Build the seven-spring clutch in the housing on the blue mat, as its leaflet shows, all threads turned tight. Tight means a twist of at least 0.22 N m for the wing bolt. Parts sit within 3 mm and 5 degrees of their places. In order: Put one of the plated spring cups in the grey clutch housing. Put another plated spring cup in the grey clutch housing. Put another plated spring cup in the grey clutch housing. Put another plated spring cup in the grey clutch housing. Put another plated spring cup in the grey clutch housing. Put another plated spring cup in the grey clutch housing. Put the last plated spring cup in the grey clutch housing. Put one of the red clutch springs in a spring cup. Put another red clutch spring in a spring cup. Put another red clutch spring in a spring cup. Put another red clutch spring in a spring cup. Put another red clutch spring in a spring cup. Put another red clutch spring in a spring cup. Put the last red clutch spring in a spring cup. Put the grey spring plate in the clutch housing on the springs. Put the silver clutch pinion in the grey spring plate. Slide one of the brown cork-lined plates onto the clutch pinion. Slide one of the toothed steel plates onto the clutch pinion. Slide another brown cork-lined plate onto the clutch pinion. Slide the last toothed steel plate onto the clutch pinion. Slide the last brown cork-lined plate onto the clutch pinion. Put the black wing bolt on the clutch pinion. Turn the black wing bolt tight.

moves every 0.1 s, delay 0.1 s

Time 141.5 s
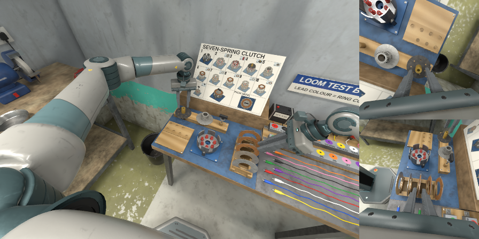C547 R584631329455587521543500590018e659561242 L505640405500600500400500491042e432562360

hold
L500506498
L500512498
L501519497
L501520498
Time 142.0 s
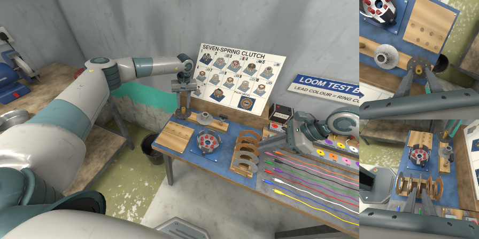C547 R584631329455587521543500590018e659561242 L505642404500600500400500491042e432563360

L501515498
L500508499
hold
hold
L499499499500499500473
